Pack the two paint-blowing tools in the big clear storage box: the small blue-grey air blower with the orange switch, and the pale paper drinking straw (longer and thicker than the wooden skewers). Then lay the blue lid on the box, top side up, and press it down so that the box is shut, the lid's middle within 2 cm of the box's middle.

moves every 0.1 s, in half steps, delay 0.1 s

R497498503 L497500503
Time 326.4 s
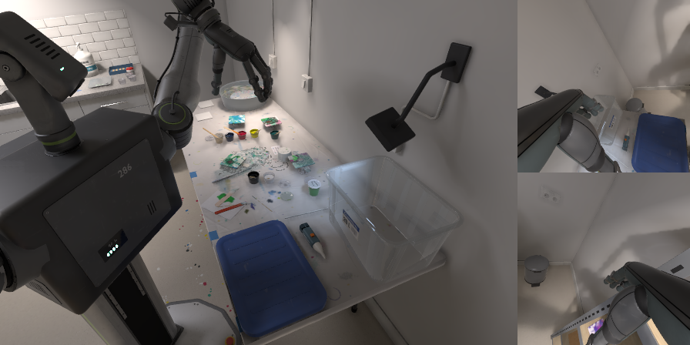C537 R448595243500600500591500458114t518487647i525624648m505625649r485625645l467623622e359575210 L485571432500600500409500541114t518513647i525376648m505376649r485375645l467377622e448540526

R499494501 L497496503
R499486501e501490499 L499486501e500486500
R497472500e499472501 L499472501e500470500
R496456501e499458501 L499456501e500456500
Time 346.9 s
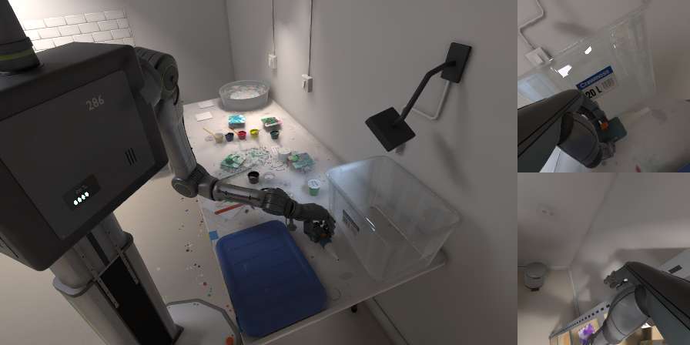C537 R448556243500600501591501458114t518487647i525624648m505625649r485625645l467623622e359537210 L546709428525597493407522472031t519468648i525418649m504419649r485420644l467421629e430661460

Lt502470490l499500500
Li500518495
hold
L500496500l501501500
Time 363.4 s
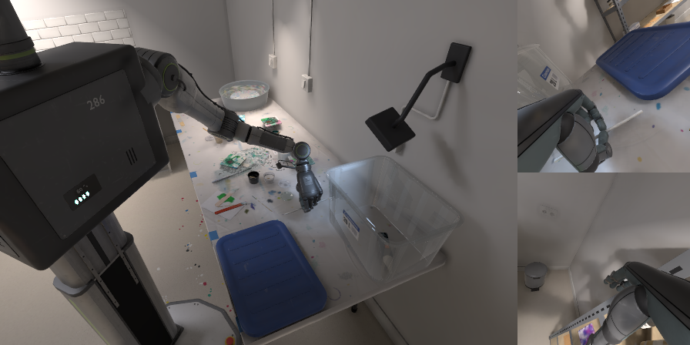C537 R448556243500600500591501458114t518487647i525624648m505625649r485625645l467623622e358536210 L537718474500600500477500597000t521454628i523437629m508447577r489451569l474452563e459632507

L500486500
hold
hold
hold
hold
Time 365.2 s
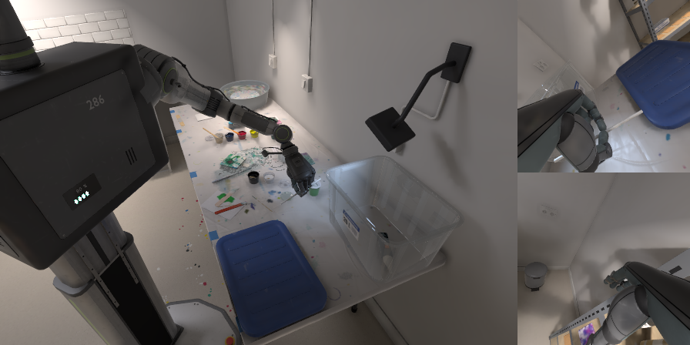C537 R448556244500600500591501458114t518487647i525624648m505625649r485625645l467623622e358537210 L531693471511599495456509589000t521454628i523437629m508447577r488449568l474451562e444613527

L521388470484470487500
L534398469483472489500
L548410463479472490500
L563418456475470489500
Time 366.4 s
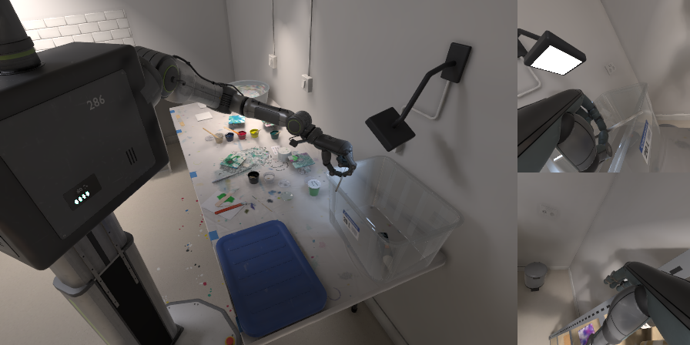C537 R448556244500600500591501458114t518487647i525624648m505625649r485625645l467623622e359537210 L569660449528590467419540542000t521454628i523437629m508447577r488449568l474451562e461614522

L585570491503484537500
L564586493511488537500
L547600490519492538500
L534610489523494537500
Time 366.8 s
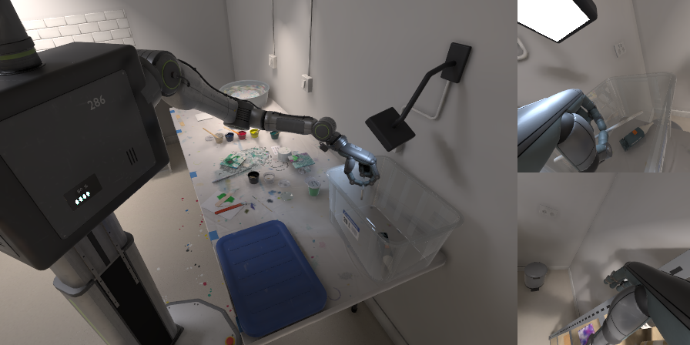C537 R448556243500600500591501458114t518487647i525624648m505625649r485625645l467623622e358536210 L585672447511594468408522533000t521454628i523437629m508447577r488449568l474451562e477624506

L528614486524498538500
L524618484526500537500
L520610486524500532500
L517600489523500528500
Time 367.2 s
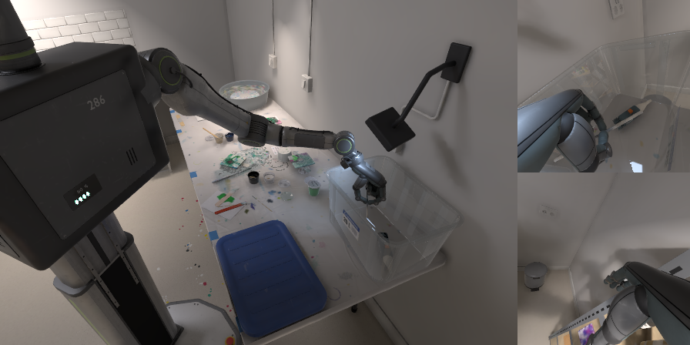C537 R448556244500600500591501458114t518487647i525624648m505625649r485625645l467623622e358536210 L591693446489598481405495532000t521454628i523437629m508447577r488449568l474451562e491631486

L514590494521498524500
L508578500520498520500
L503568503518500515500
L501562507517500511500
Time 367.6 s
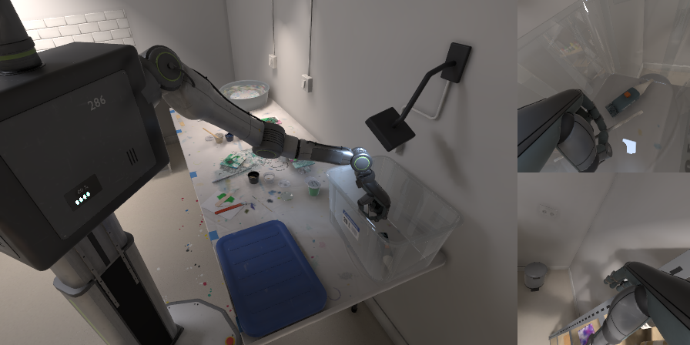C537 R449556243500600500591501458114t518487647i525624648m505625649r485625645l467623622e358536211 L593711445472596492407476529000t521454628i523437629m508447577r488449568l474451562e503631468

L499556510517500511500
L494552511516500510500
L492542509516500507500t500498500
L492524506t500499500i500501500
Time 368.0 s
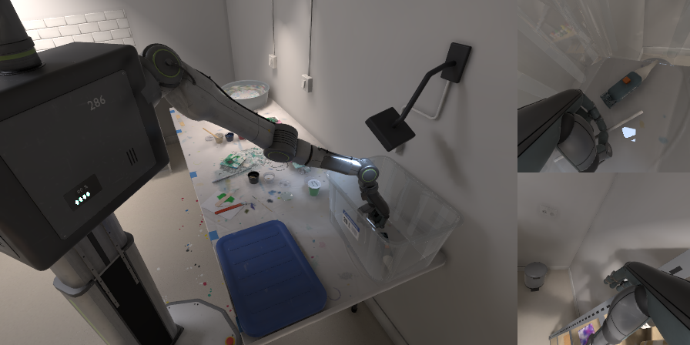C537 R448556243500600500591501458114t518487647i525624648m505625649r485625645l467623622e358536211 L593722447464593502410465526000t521454628i523437629m508447577r488449568l474451562e513625456

Lt500501500i500499500
L496498504503500500500
L494498503t500501500i500498500
Lt500502500i500498500
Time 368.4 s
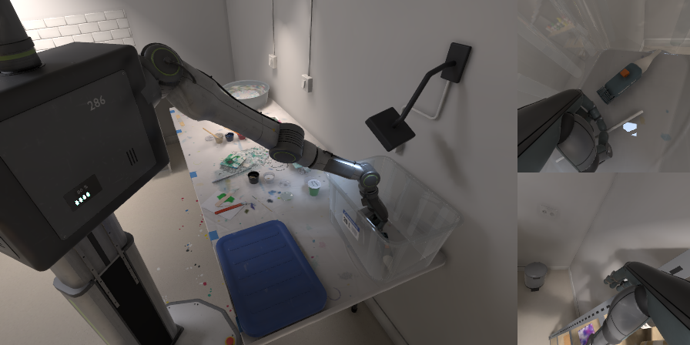C537 R448556243500600500591501458114t518487647i525624648m505625649r485625645l467623622e358536211 L592725447463593506411463525000t521455628i523436629m508447577r488449568l474451562e517623451

Lt500504500i499495500
Lt500506500i498489501m500501504r500502503l500501502
Li498488501m500500507r500502504
Lt500502500i498489502m500500504r500501503l501503504
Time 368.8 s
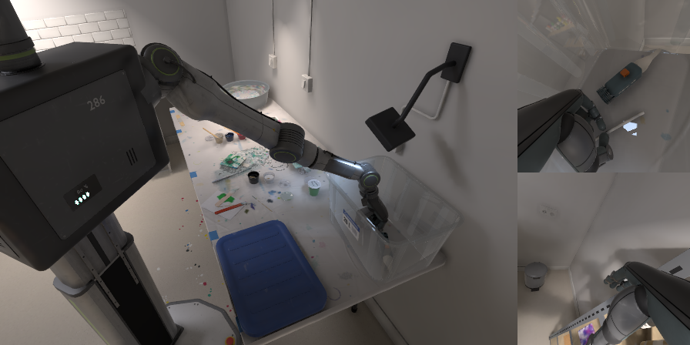C537 R448556243500600501591501458114t518487647i525624648m505625649r485625645l467623622e358536211 L592725447463593506411463525001t520459628i522433628m508448578r488450569l474451562e517623451

Li498491502m500500503r500500502l501503504
Lm500500503r500500502l501502504
Li498494502r500500502
Li498494503m500500503r500500502l501500502
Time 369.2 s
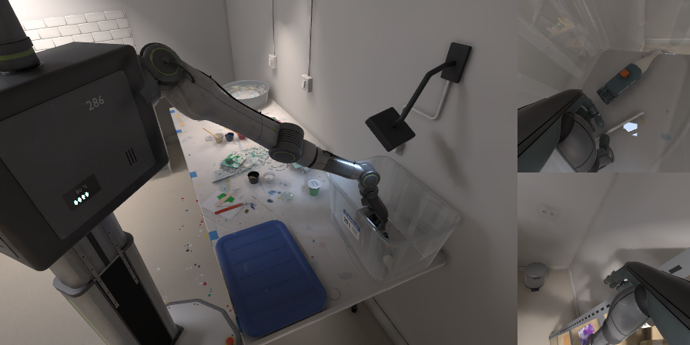C537 R448556243500600501591501458114t518487647i525624648m505625649r485625645l467623622e358536211 L592725447464593506410463525006t520461628i521426628m508448584r488451573l474454567e516623451

Li498495503m500500503r500500502l501500502
Lr500500502
Li499496502r500500502l500499501
Li499497502r500500502l500499501
L494500503l500499501
L496486501496498501500i499498502m500500501r500501501
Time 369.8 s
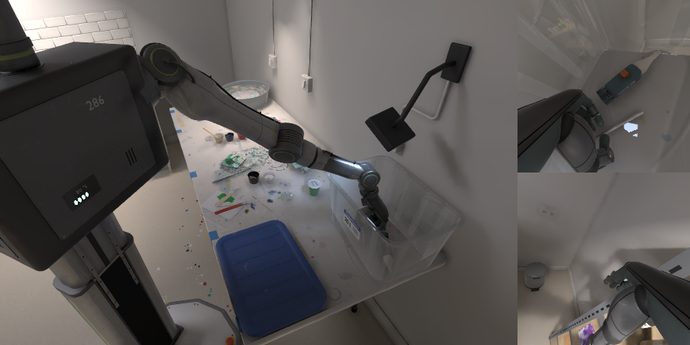C537 R448556243500600501591501458114t518487647i525624648m505625649r485625645l467623622e358536211 L593724447464593506410464525006t520461628i521425630m508448588r488451577l475454570e516623452

L497472500492496497500r500501501
L499460499489494494500i500501500
L494450497487494493500i500503499
L490442499487494490500i501504498
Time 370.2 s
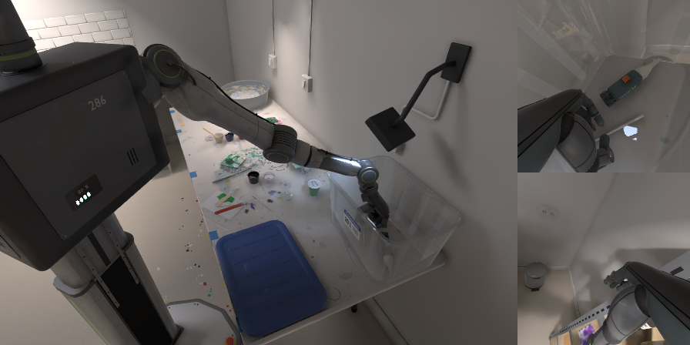C537 R449556244499600501591501458114t518487647i525624648m505625649r485625645l467623622e358536211 L593720447466594501409467524007t520461628i520424631m508448588r488452578l475454571e511627458

L486438500489494489500
L484438501487494487500
L482432504486494486500
L477424509484494482500
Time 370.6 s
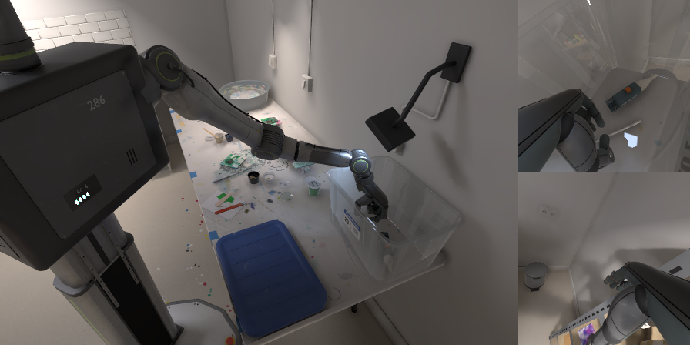C537 R448556243500600501591501458114t518487647i525624648m505625649r485625645l467623622e358536211 L591709446473596493406475523006t520461628i521427630m508448588r488452578l475454571e501632470

L473414510484492476500
L465400516484492473500
L458388523483490472500
L451382530484488476500
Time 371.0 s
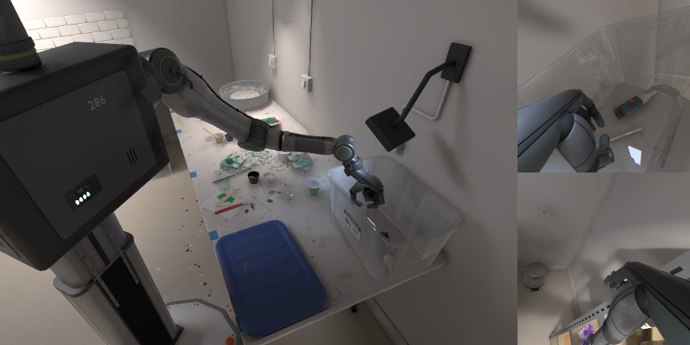C537 R448556244500600501591501458114t518487647i525624648m505625649r485625645l467623622e358536211 L587693448489598484402492519005t520461628i521427630m508448588r488452578l475454571e489633486

L445384536487488479500
L438388534489486483500
L431394530490484487500
L418408514490484493500
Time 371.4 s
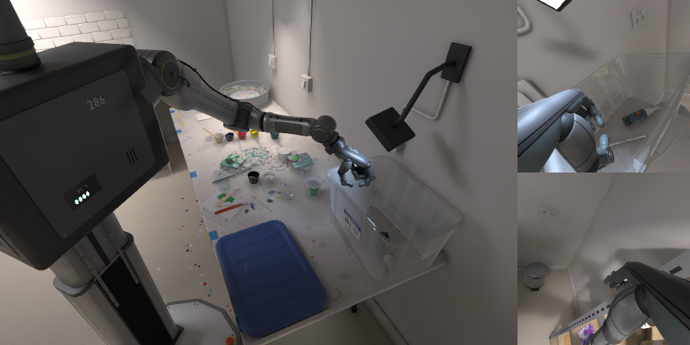C537 R448556244500600501591501458114t518487647i525624648m505625649r485625645l467623622e358536211 L578673454504597477401507511005t520461628i521427630m508448588r488452578l475454571e475625507

L407428497491484494500
L412454486494488497500
L429474483496490499500
L458490486
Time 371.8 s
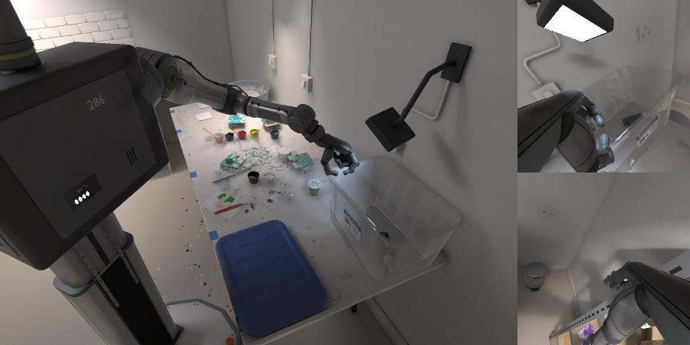C537 R448556244500600500591501458114t518487647i525624648m505625649r485625645l467623622e358536210 L563661453510596474401511501005t520461628i521427630m508448588r488452578l475454571e464613521

L482496493
hold
hold
hold
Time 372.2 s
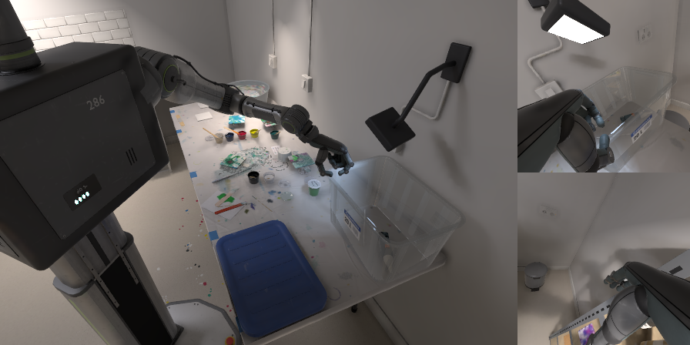C537 R448556243500600501591501458114t518487647i525624648m505625649r485625645l467623622e359537210 L560660452510596473401510500005t520461628i521427630m508448588r488452578l475454571e462613522

hold
Lt500503503i499497505m500500503
Lt500513513i498483516m499498519r500503509l500500502
Lt501533520i498466519m497476546r499494538l502503523
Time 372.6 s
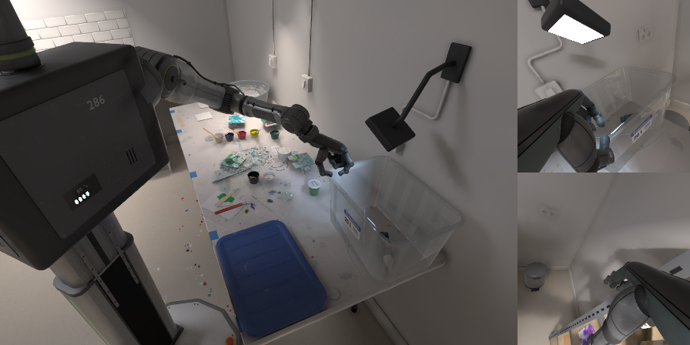C537 R448556244500600500591501458114t518487647i525624648m505625649r485625645l467623622e359537210 L559660452510596473401510500008t520463630i521424633m508449591r488452579l475454571e462612522

Lt499543515i502458511m497447554r495458562l498480552
Li504469502m497438537r497427553l492438552
Lt497519499i505488500m500457513r499438527l489426526
Lt498509498i504495499m501477500r501467503l495452501
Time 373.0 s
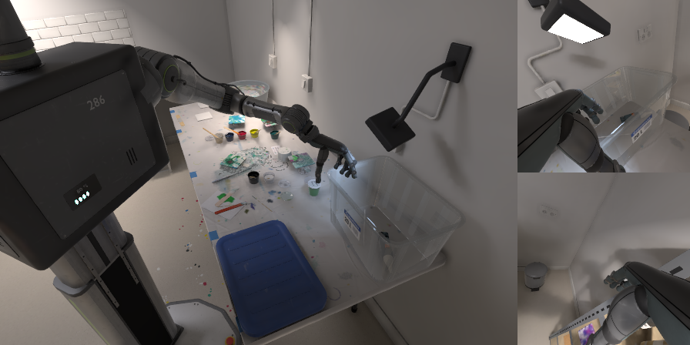C537 R448556244500600500591501458114t518487647i525624648m505625649r485625645l467623622e359537210 L560660452510596473401510500103t520506648i522378649m504392649r484400646l470414631e462612522

Lm501488500r501485498l500482494
Ll501491495
Li500499500
hold
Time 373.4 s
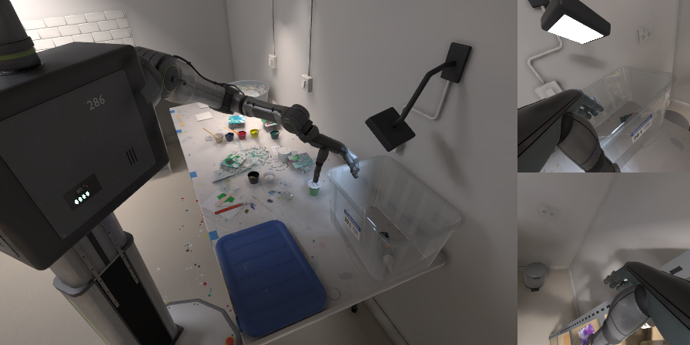C537 R448556244500600500591501458114t518487647i525624648m505625649r485625645l467623622e359537210 L560660452510596473401510500114t518513647i525376648m505375649r486376645l467380624e462612522

Ll500499500
hold
L497498500t500494501i500501500m500501499
L484496487500498500500t500490502i500504501m500505500r500504500l500503502
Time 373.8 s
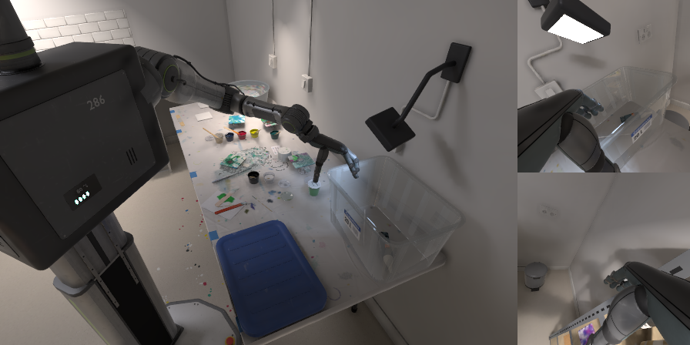C537 R448556244500600500591501458114t518487647i525624648m505625649r485625645l467623622e359537210 L560660452510596473401510500114t518513647i525376648m505375649r486375645l467377622e462612522

L467492473500496500500t500488501i500507501m500508500r500507500l500505503
L446486452503492500500t500489500i500509500m500510500r500510500l500508504
L428480437504488501500t500490500i500510500m500510500r500510500l500508504
L419486428504484501500t500490500i500510500m500510500r500511500l500508504
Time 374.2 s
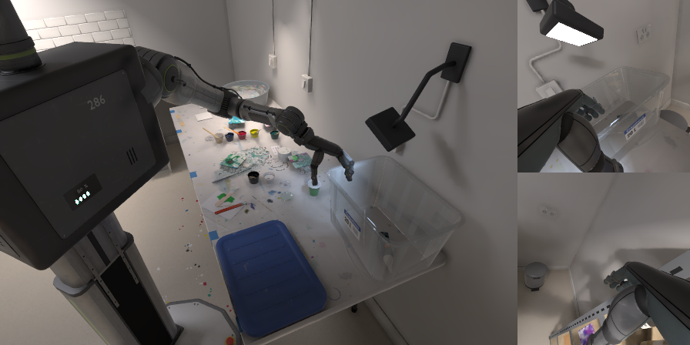C537 R448556244499600500591501458114t518487647i525624648m505625649r485625645l467623622e359537210 L553659446511596474401510496095t518498648i525386649m505385649r486384645l467384626e460616521

L416496428504482504500t500490500i500510500m500511500r500511500l500508503
L428522434503482506500t500489500i500511500m500511500r499511500l500509502
L446548444503482508500t500496500i500510500m500511500r499510500l500508501
L464572451503484508500t500498500i500504500m500505500r500504500l500506500
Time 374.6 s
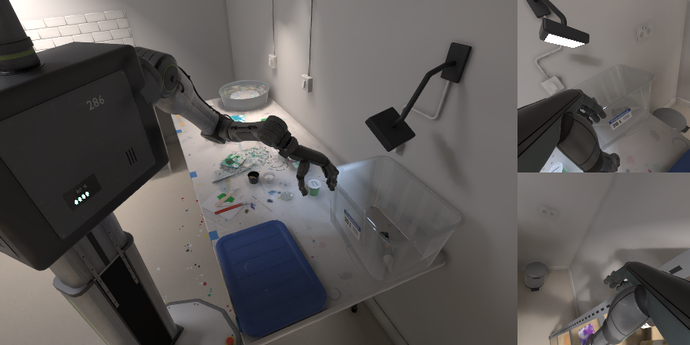C537 R448556243500600500591501458114t518487647i525624648m505625649r485625645l467623622e359537210 L540660434512597478401509485069t518486648i525399649m505399649r485399645l467396630e453635506

L481590456503484508500t500498500i500505500m500505500r500505500l500505500
L494602460501486507500t500497500i500504500m500504500r500504500l500505500
L506612466500486506500t500501500i500501500m499500500
L513614470500488506500t500492499i500504499m500502499
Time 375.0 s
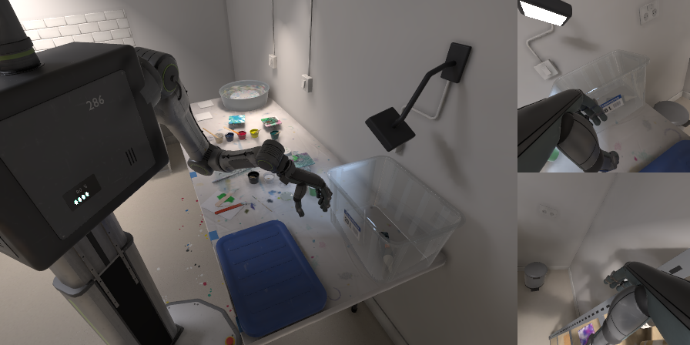C537 R448556243500600500591501458114t518487647i525624648m505625649r485625645l467623622e359537210 L537677426509598480403504476060t518484648i525406649m505405649r485405645l467403630e441653481

L520614474500488503500t500499500i500501500m500501500
L525612477500490503500t500496500i500503500
L527608482500490503500t500502500i500499500
L527600484500490503500
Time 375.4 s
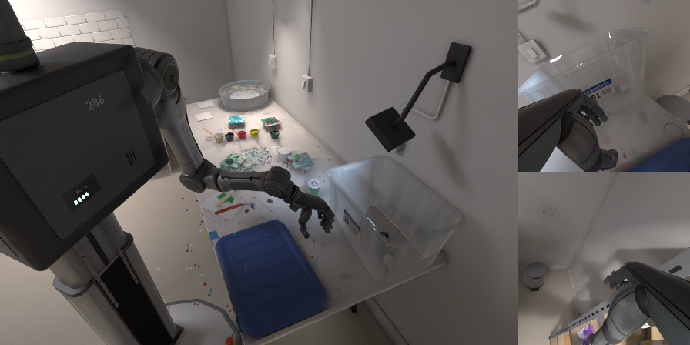C537 R448556243500600500591501458114t518487647i525624648m505625649r485625645l467623622e359537210 L541697421507598480405501469056t518481648i525408649m505406649r485406645l467404630e436659465

L521580490i500499500
L517556494
L508530500500498497500
hold
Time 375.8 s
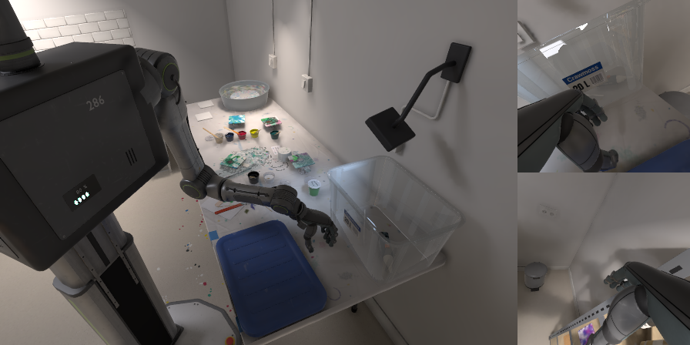C537 R448556243500600500591501458114t518487647i525624648m505625649r485625645l467623622e359536210 L544711418506598481406499466058t518482648i525407649m505406649r485406645l467404630e437661458

hold
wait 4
L501498504
hold
hold
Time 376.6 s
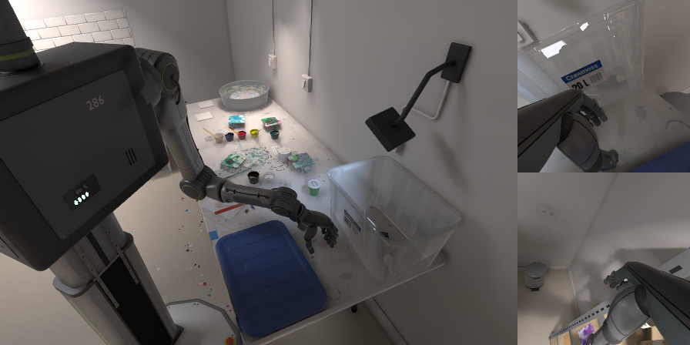C537 R448556243500600501591501458114t518487647i525624648m505625649r485625645l467623622e359537210 L545712419508598481406500465058t518482648i525407649m505406649r485406645l467404630e437661457

hold
L500520500
L497540500
L490554499
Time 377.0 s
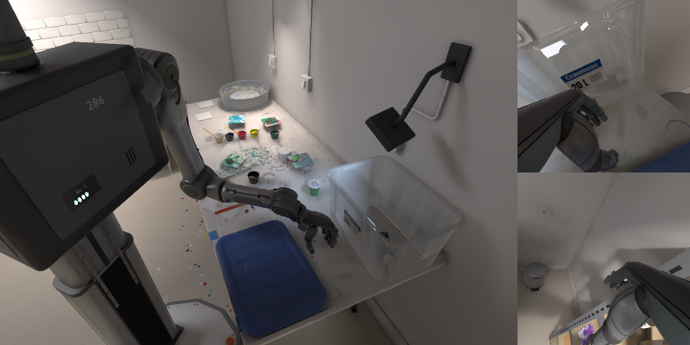C537 R448556243500600501591501458114t518487647i525624648m505625649r485625645l467623622e359537210 L545714419508598481406500465058t518482648i525407649m505406649r485406645l467404630e438661457

L479550496
L459534493
L442514490
L431502490
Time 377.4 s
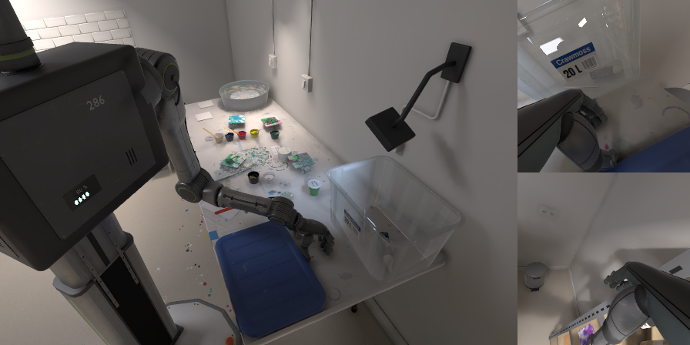C537 R448556243500600501591501458114t518487647i525624648m505625649r485625645l467623622e359536210 L541722417508598481406500465057t518481648i525407649m505406649r485405645l467404630e434662454

L428502490
L429502489
L429500489t500502500
L429500489
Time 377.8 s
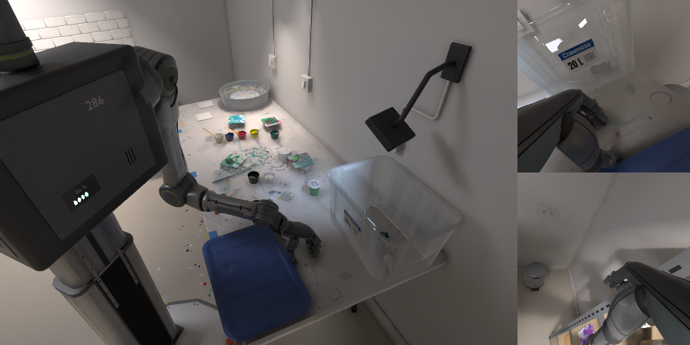C537 R448556243500600501591501458114t518487647i525624648m505625649r485625645l467623622e359536210 L528722415508598481406501465057t518481648i525407649m505406649r485406645l467404630e421662450

L429500489r500500499
L436500490499500501500t499502501
L448500493
L467500496
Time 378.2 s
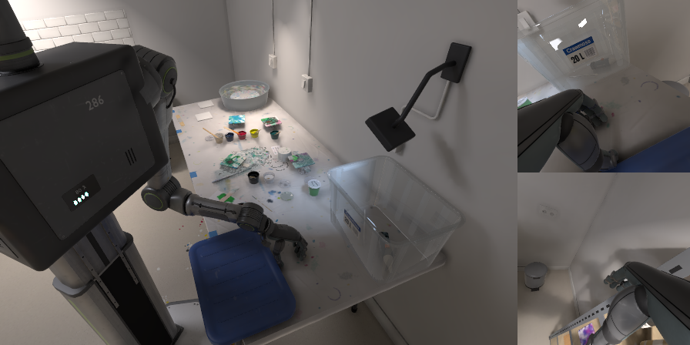C537 R448556243500600501591501458114t518487647i525624648m505625649r485625645l467623622e359537210 L516722413508598481406500465058t518482648i525407649m505406649r485406644l467404630e408660445

Lr500500501
hold
hold
Lt500500499
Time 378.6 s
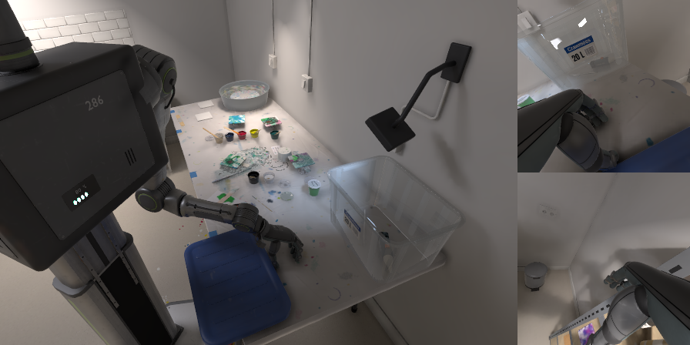C537 R448556243500600501591501458114t518487647i525624648m505625649r485625645l467623622e359537210 L513722412507598480406500465058t517483649i525407649m505406649r485406645l467404630e403659443

L500498503
L503478503
L501454507497498500500
L483444514487492504500
L453450524476488507500
